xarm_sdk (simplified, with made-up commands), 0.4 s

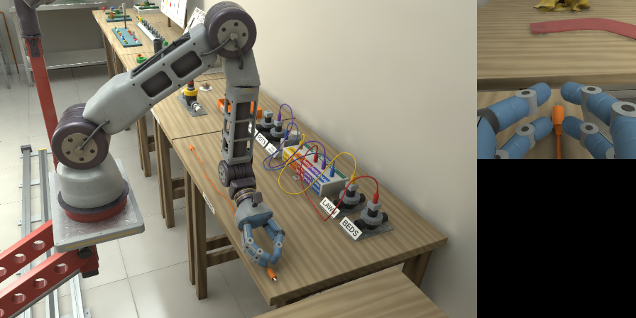R 615 -314 897, -2 -91 -41, -100 3 0, 8, tips 18 -12 147, 18 12 146, -18 12 147, -18 -12 147. Base. Camera 240 -952 1602, 35 78 -51, 92 -40 2
arm.set_servo_cartesian([615.0, -314.1, 897.0, 179.6, -65.9, -91.1])
arm.set_gripper_position(56)
arm.move_thumb(18.2, -12.3, 146.9)
arm.move_index(18.4, 11.9, 146.3)
arm.move_middle(-18.4, 12.3, 146.8)
arm.move_ring(-18.4, -11.9, 146.9)
base.move(0.0, 0.0, 0.0)

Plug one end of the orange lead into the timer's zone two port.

arm.set_servo_cartesian([614.7, -319.9, 877.6, 179.8, -65.9, -90.9])
arm.set_gripper_position(41)
arm.move_thumb(18.2, -9.3, 146.9)
arm.move_index(18.4, 11.7, 147.0)
arm.move_middle(-18.4, 10.3, 146.9)
arm.move_ring(-18.4, -9.9, 146.9)
base.move(0.0, 0.2, 0.0)
